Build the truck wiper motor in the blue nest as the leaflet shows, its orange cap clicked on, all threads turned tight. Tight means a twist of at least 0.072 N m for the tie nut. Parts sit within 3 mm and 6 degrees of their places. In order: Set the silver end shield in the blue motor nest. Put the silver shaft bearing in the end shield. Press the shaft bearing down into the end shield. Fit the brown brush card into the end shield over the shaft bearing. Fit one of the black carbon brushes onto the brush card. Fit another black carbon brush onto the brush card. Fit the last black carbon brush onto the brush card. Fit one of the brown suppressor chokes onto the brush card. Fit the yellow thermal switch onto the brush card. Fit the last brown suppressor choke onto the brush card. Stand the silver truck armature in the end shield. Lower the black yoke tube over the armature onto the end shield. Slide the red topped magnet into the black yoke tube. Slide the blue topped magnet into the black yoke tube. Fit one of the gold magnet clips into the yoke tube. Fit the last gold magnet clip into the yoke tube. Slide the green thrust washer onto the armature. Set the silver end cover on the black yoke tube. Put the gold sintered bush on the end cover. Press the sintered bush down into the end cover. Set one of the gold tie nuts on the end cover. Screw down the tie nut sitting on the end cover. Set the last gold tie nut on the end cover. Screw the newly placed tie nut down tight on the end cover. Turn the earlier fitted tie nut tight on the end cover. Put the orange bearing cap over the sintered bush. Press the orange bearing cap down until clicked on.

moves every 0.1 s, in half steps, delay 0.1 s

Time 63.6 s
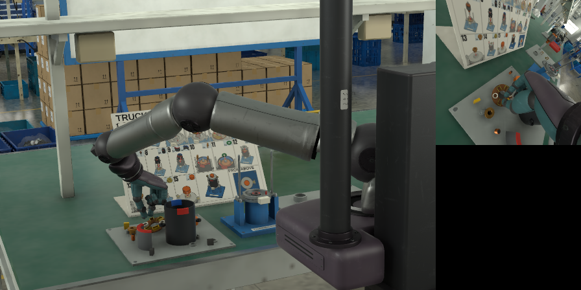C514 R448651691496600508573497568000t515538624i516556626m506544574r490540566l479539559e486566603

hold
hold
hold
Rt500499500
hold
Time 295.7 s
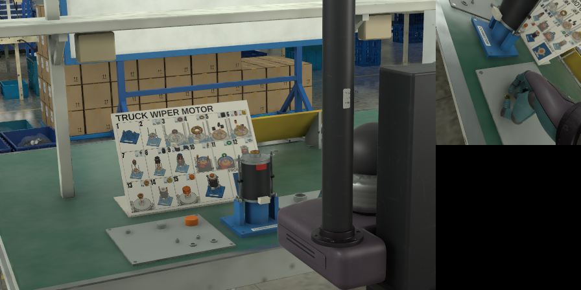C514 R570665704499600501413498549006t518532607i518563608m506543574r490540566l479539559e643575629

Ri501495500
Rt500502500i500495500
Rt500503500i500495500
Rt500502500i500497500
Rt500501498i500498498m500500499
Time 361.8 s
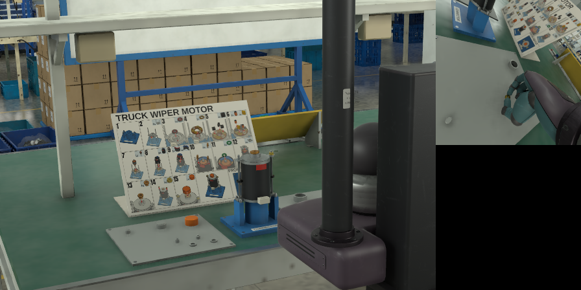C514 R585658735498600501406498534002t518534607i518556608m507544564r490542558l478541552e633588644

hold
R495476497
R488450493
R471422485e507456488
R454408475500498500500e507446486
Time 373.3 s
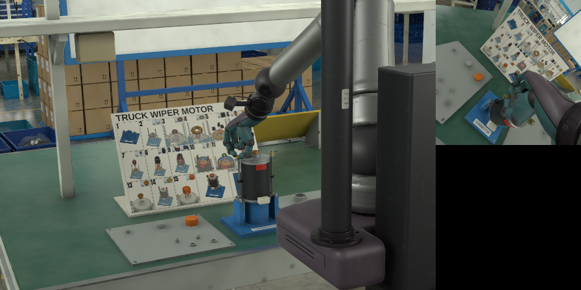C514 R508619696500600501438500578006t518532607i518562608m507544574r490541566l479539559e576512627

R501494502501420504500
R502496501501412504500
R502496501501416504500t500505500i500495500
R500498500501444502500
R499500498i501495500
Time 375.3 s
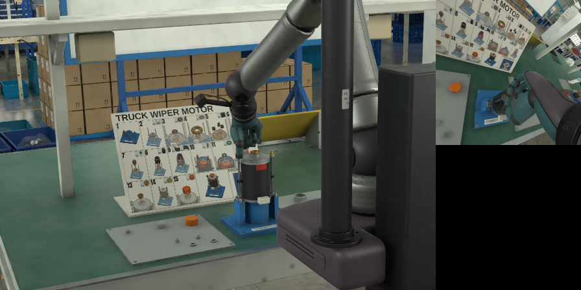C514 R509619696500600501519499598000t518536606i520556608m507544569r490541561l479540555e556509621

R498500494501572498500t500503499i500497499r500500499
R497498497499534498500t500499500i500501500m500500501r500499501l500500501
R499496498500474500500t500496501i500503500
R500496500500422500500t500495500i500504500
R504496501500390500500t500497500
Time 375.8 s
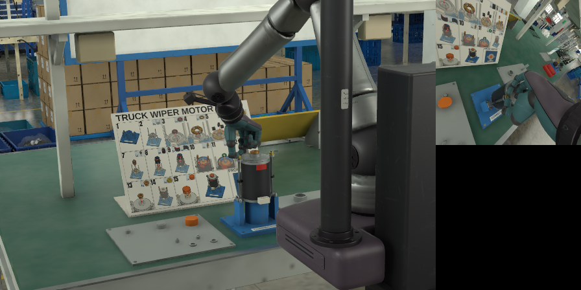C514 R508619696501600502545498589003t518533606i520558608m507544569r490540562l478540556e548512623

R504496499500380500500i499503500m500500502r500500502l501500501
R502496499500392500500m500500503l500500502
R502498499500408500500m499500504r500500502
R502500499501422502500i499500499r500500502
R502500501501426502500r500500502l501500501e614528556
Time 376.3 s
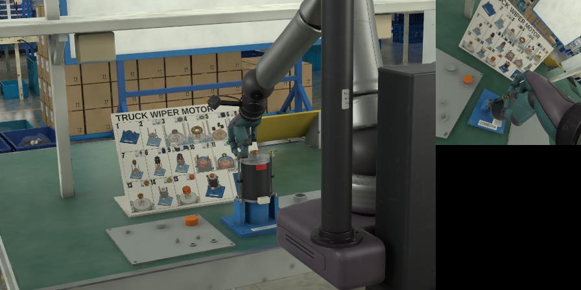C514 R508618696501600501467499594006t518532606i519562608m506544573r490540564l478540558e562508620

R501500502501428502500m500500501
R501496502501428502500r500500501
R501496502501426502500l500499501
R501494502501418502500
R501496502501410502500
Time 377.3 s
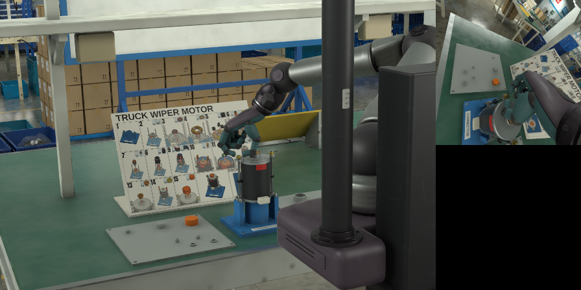C514 R508618697498600501402498522006t518532606i518562607m506544574r490540566l478539559e610546650

R499500498
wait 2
Rt500505500i500495500
R499502498
Ri501495500
R501502498500506500500
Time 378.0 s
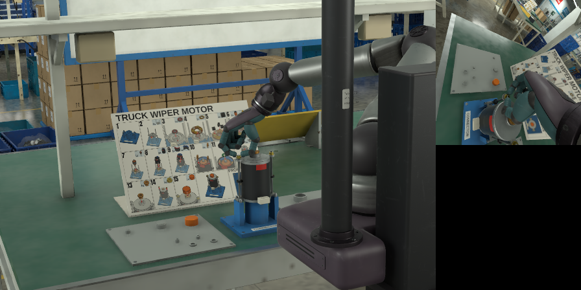C514 R508619697498600501402498521000t518535606i518558608m506544574r490540566l478539559e610547650

R501502498500536500500t500501498i500497498
R501504498499570498500i500497498m500500499r500500499l501500499
R503504495499588498500t501502499i501496498m500500498r500500498
R503502495500590500500m500500497l500500498
R503502495502586499500t501503500i501495499r500501498e326370400
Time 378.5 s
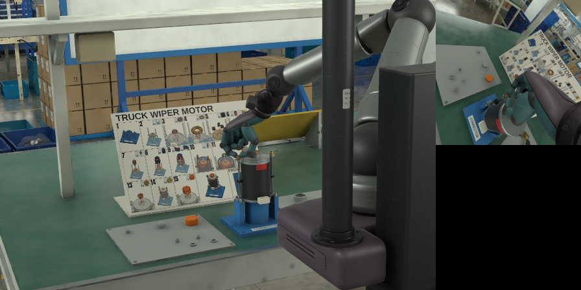C514 R508619696499600500419499558000t517535605i519557607m506544573r490540565l479539558e600529642

R505498495502582501500t501504499e332406408
R505498495502578501500
R505498497502584499500t502505498i500495498m500500499r500500499l500501499e373464437
R505498497502592499500t502506497i500494497
R505498497502600499500i501493497m500500498r500500499
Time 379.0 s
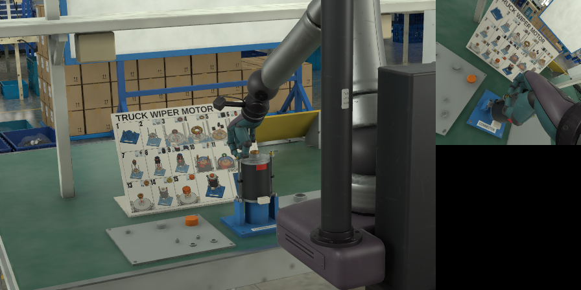C514 R508619696500600501470499595000t517536605i519557607m506544571r490541563l478540557e566509623

R503498495502602499500t502507497r500500499l501500499
R503498495501604498500t502509496i502491496r500500499
R500498494501604498500r500500499
R500498494499580498500t500504498i500496498
R501498496500544500500t500499500i500501500r500500501l500500501
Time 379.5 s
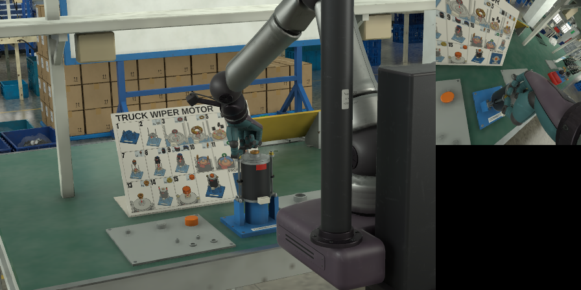C514 R508619696501600502546498589000t518536606i520556608m506544569r490541561l479540556e550511622

R501498496500516500500t500497500i499503499
Rt500496500i499504499
Rt500498500
Rt500499500i500502500m500500501
R502498501500468500500m500500502r500500502l500500501
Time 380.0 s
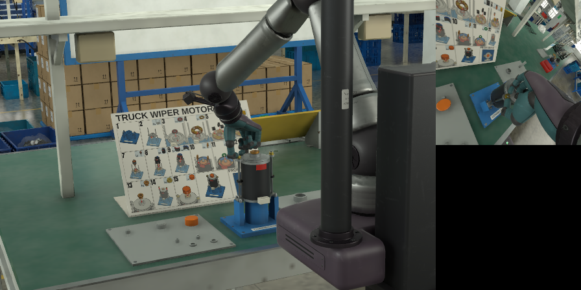C514 R508619695501600502556498583004t518533606i518561607m506544569r490541562l479540557e547513624

R505496503500426500500i500501501m500499503l500500502
R504494501500392500500t500499501m500499503r500500502
R504494499500380500500m500500502r500500502
R502496499500388500500m500501502r500499501l500499501
R502498499501404502500r500499501
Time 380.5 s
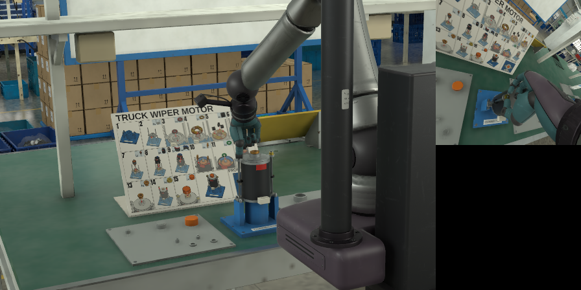C514 R508618696501600501496499600005t518532606i518562608m506543573r490541565l478540559e556509619

R502500501501418502500
R501500502501426502500e612526555
R501500502501428502500
R501496502501426502500
R501494502501426502500
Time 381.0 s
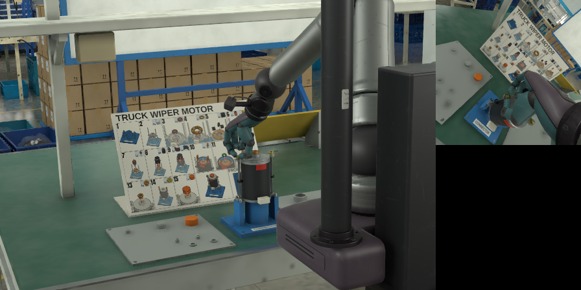C514 R508619696500600501438499579006t518532606i518562608m506543574r490540566l478539559e576512627

R501494502501420502500
R500496500499412502500
R502498499499416504500t500505500i500495500
R502498499501442504500e558614553
R501500498
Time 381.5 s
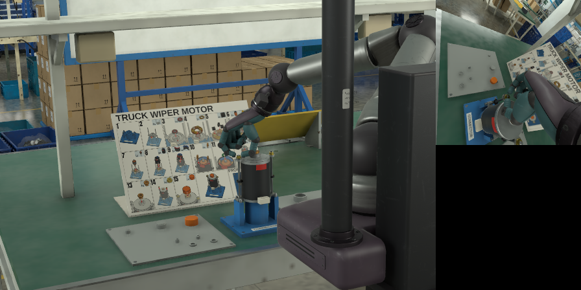C514 R508619697498600500404498528002t518534607i518559608m506543574r490540566l478539559e608541647

R499502496t500502500i500499500
R499504498499510498500t500499500
R499504498499542498500t500500498i501495497r500500499
R501504498499572498500m500500499l501500499
R503502495500586500500t501502498m500500498r500501498
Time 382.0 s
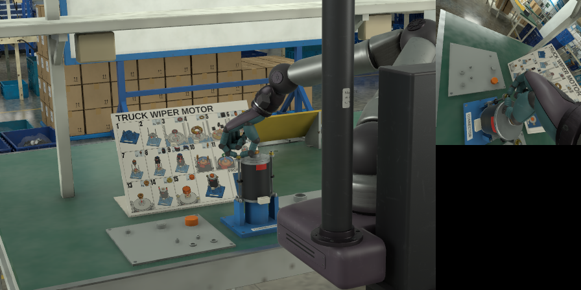C514 R508619697499600500406499535000t517535606i519557607m506543574r490540565l478539559e609543648

R503502495500590500500t501504499i501495499m500500498l500501498
R505502495500586500500m500500498r500501498e322372399
R504500493502582499500t501505499i501494499e334410406
R504500493502578501500t502506498i501494498m500500498l500500499
R502498493502584499500
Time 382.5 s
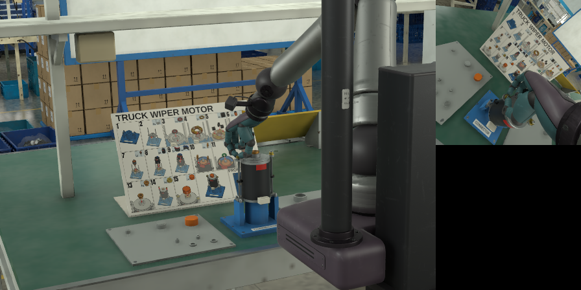C514 R508619696500600501448499585000t517535605i519557607m506544571r490541563l478540557e578513629

R503498495502592499500t502507497i501492497r499500499
R501498496502598499500m500500499l501500499
R501500496502602499500t501508496i501491495r500500498
R500500494502604499500t501509496i502490495m500500499
R498500494501604498500t501508496i502491495l500500499
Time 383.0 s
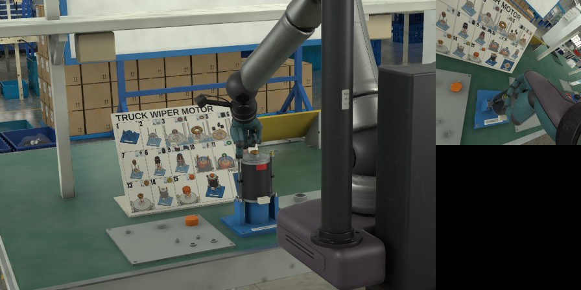C514 R509619696500600501517499598000t518536606i518557608m506544569r490541561l479540556e555509620

R498498494501576498500t500503498i500496498
R499498496499542498500t500499500i499501500r500500501l500500501
Rt500497500i499503499m500500501l500500501
Rt500495501i499504500
Rt500498500
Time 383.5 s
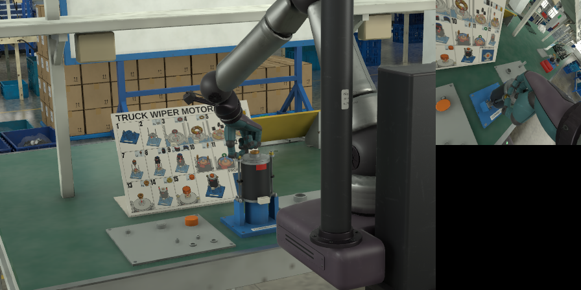C514 R508619695501600501557498582002t518534606i518559608m506543569r490541562l478540556e546513624

R501500498500496500500i500503500m500500501r500500501l500500501
R502498499500464500500m500500502r500500502l500500502
R502496501500424500500t500499501m500500502l501499502e550476478
R505494503500392500500m500500503r500500502l500500502
R504494501501380502500m500500503r500500502l500500501
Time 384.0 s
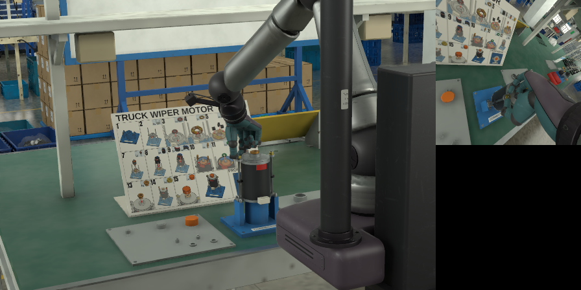C514 R508619696501600501531498595006t518532606i518562608m506543571r490541564l479539558e550511622

R502496499501390502500l500500501
R502498499501408502500r500499501
R502500499500422500500
R502500501501426502500
R501500502501428502500e640548572
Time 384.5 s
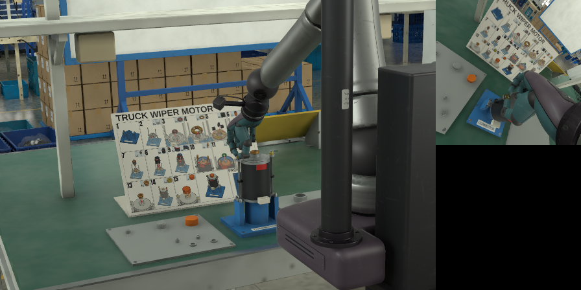C514 R508619696501600501457499590006t518531607i518562608m506543574r490540566l478539559e565508621

R501496502501426502500
R501494502501426502500
R501494502501420502500
R501496502501412502500
R500498500501418504500
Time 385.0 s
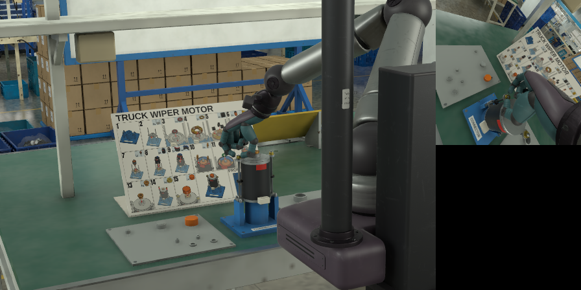C514 R508619696500600501414500551006t518531607i518562608m506543574r490540566l478539559e598526640

R502498499499444504500
R501498498501472502500
hold
hold
hold
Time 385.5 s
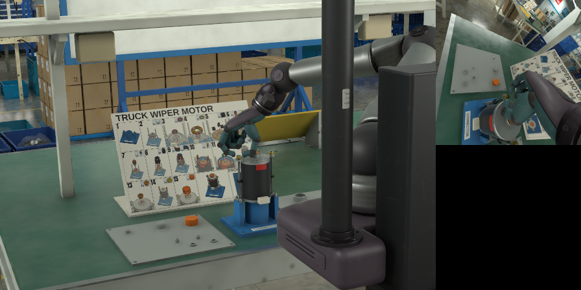C514 R508618697498600501402498521006t518532607i518562608m506543574r490540566l478539559e611547650

hold
R499502498t500504500i500496500
Rt500505500i500495500
R499502498i501495500
R501502498500506500500
R501502498500534500500t500503497i501495497e479448477
R501502498499566498500t502514490i503485490m500500497r500501498l501500498
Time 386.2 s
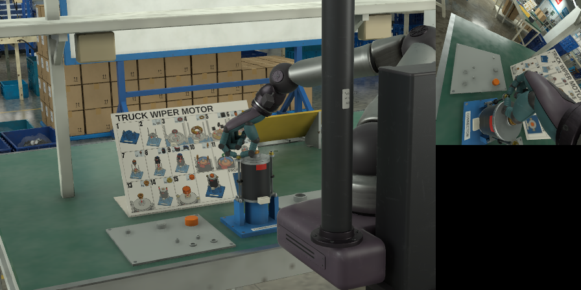C514 R508619697498600501403498522000t518536607i519558608m506543574r490540566l478539559e610547650

R501502496499586498500t504523483i505478482r500500497
R502502493500590500500t504525483i506477482m500500497r500500497l501501497
R502502493500586500500i506476482m500500497r500500497
R502500493502582499500i506476483m500500497r500500497l500500498e330402407
R503500495502578499500t502522485i505477484m500500497r500500497l500500498
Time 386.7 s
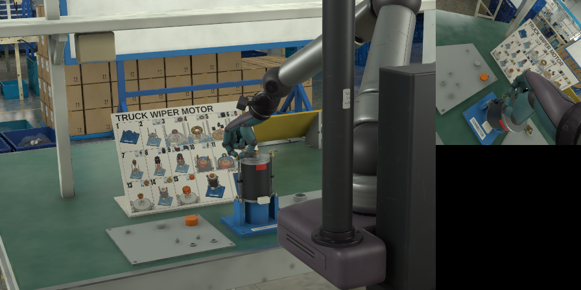C514 R508619697499600500431499573000t518536605i518558607m507544570r490540562l479540556e586517633

R501500496502582499500t502521486i505478485m500500497r500500497l500500498
R501500496502590499500t502520487i505480486m500500497r500500497l500501498
R500500494502598499500t501518489i504482488m500500497l500501498
R500498494502602499500t501516490i504483489r499501498l500501498
R499500496502604499500t501515491m500501498
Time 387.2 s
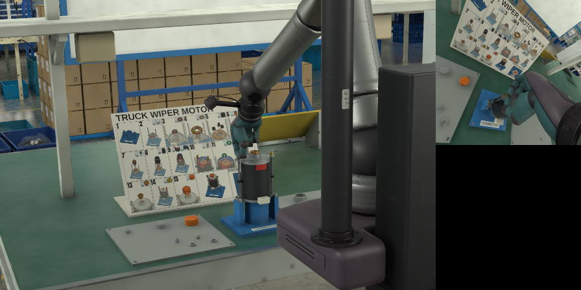C514 R509619696500600501491499600000t518536606i518557608m507544565r491540558l479541553e559508620

R499500496501604498500t501513492i503485491
R498498494499582498500t500507496i501493496
R499498496499548498500t500501500i500501500m500499501r501499501l500500501
Rt501498500i500503500
Rt501495501i500504500
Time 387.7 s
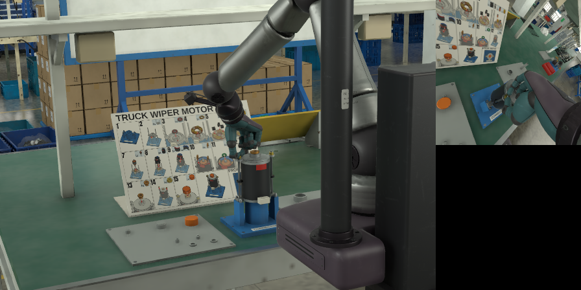C514 R508619696501600502555498584000t517536606i518557608m507544563r490541557l478541552e547512624

hold
Rt500498500i500502500m500500503r500500502l500499501
Rm500500506r499500503l501498503
Rt499500500m500500506r499499503l500499502
R502498499500474500500t499500500m500500506r499501504l500500502
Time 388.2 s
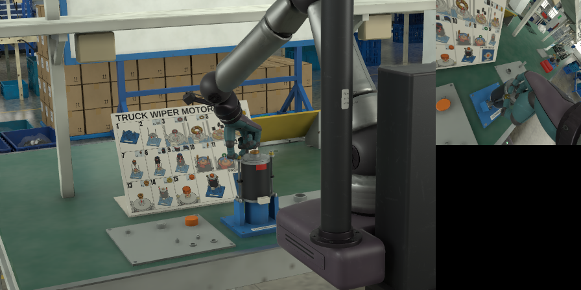C514 R508619695501600501556498583006t518532607i518561608m507543567r491540560l478540554e546513624

R502496501500432500500r500501504l500500502
R504494501500396500500m500500503e564470470
R504494499501378502500r500500502l500500502
R504496499501386502500r500500502
R502498499501402502500l500500502
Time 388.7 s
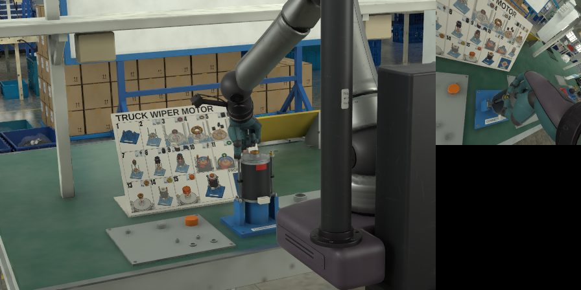C514 R508618696501600501507499600006t517532607i518562608m507543574r490540565l478540557e556509620

R502500499500418500500
R501500502500426500500l501500501
R501500502501428502500e637548571
R501498502501426502500l501499501
R502496501501426504500
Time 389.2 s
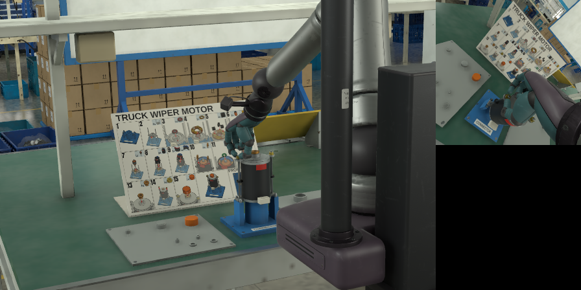C514 R508619696501600501444500583006t517532607i518562608m507543574r490540566l479540559e575511627

R501494502501420502500
R501494502501412502500
R501496502499414502500t500505500i500495500
R502498499499440502500
R501502498501470502500
